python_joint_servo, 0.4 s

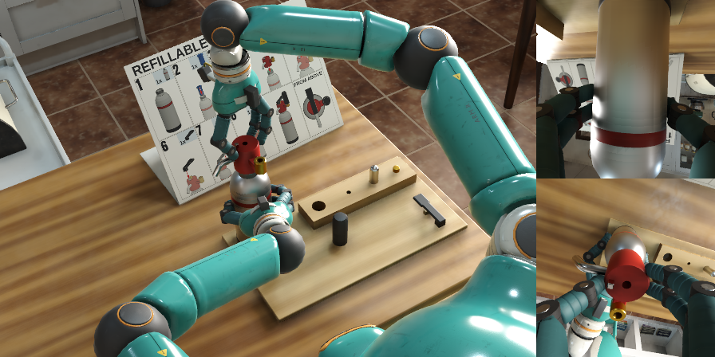R joints 110 59 -78 73 -74 100 -50, 545 -230 1097, -4 -1 -100, -1 -100 1, 39, tips 0 -28 145, 12 27 146, -12 28 146. L joints 101 13 -93 87 18 -56 7, 537 -232 959, 74 -50 -44, 56 83 -1, 64, tips 0 45 145, 12 -36 146, -12 -36 147. Torso joints 470. Base. Camera -118 390 1916, 50 -50 -71, -75 -66 -6
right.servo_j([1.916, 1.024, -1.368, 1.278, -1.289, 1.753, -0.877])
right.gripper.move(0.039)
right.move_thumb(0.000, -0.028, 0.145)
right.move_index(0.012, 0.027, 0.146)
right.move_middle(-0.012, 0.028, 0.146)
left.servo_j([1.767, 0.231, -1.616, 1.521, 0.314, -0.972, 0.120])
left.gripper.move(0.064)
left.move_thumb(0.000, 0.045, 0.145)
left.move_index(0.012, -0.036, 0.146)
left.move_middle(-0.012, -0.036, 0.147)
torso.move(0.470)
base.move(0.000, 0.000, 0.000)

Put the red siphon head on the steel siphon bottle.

right.servo_j([1.960, 1.060, -1.446, 1.297, -1.227, 1.689, -0.009])
right.gripper.move(0.024)
right.move_thumb(0.000, -0.012, 0.140)
right.move_index(0.012, 0.015, 0.143)
right.move_middle(-0.012, 0.015, 0.143)
left.servo_j([1.770, 0.235, -1.613, 1.526, 0.314, -0.975, 0.123])
left.gripper.move(0.049)
left.move_thumb(0.000, 0.008, 0.135)
left.move_index(0.012, -0.004, 0.137)
left.move_middle(-0.012, -0.005, 0.138)
torso.move(0.469)
